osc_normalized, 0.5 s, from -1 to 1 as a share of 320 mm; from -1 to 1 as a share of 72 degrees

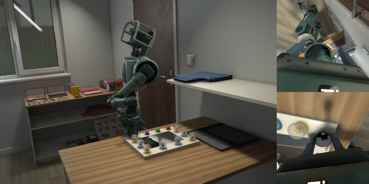R -104 -481 46, 0 0 -100, -65 76 0, 53. L 101 362 418, 14 -57 -81, 84 -37 40, 110. Base. Camera -255 -1894 618, 14 97 -21, 99 -15 -6

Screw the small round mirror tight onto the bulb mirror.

[0.000, -0.001, 0.000, -0.004, 0.002, -0.776, 0.08, 0.000, 0.000, 0.000, 0.000, 0.000, 0.000, -1.00, 0.000, 0.000, 0.000]
